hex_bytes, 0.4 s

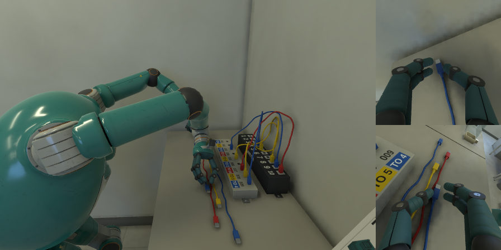R 65 442 650, 7 61 -79, -87 -34 -35, 19, tips 0 -18 145, 12 19 146, -12 17 146. L 35 439 1148, -2 63 78, 91 33 -24, 19, tips 0 18 145, 12 -18 146, -12 -18 146. Base. Camera 479, 0 33 94, 100 1 0

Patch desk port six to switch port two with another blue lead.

7827C68778108067F4DA98007E980E80081280E80081680E7888328887F6805817DB180081980E8007E680E8007F4803800800800
